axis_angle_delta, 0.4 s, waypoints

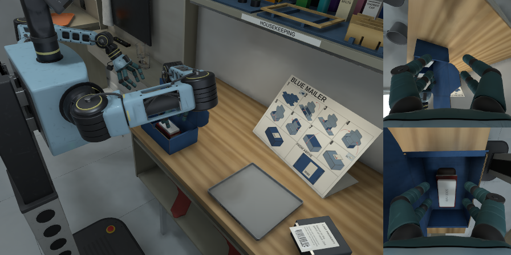R 443 -36 959, 0 1 -100, -100 -1 0, 62, tips 18 -39 131, 19 39 131, -19 39 131, -19 -39 131. L 425 244 1013, 34 -48 -80, 86 50 6, 55, tips 19 36 131, 19 -35 131, -19 -36 131, -19 36 131. Base. Camera -96 -807 1642, 51 61 -61, 79 -61 4

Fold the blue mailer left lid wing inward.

right position: -1.0 -8.3 0.2; rotation: -0.50 0.86 0.09 0.4; gripper: 6.2; thumb: 0.0 0.0 0.0; index: 0.0 0.0 0.0; middle: 0.0 0.0 0.0; ring: 0.0 -0.1 0.0
left position: 0.0 -0.1 0.0; rotation: 0.99 0.04 0.15 0.1; gripper: 5.5; index: 0.0 -0.1 0.1; middle: 0.0 0.0 0.0; ring: 0.0 0.0 0.0
base: 0.0 0.0 0.0
